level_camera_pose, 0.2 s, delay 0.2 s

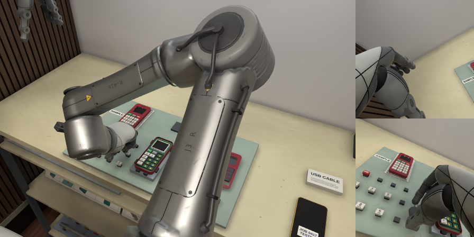R -157 582 541, -14 97 20, 55 -9 83, 0, tips 18 39 122, 19 62 124, 7 47 80, -10 43 71. L -351 305 719, 0 100 0, -32 0 -95, 104, tips 9 10 133, 25 -112 135, 7 -113 135, -11 -113 131. Camera 628, 1 65 76, 100 -2 0
R461645385486597520555491583000t500500500i500500500m500500500r500500500 L412576430500600500468500405104t500500500i500500500m500500500r500500500

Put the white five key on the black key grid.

R449646387488597522556488582001i500501500
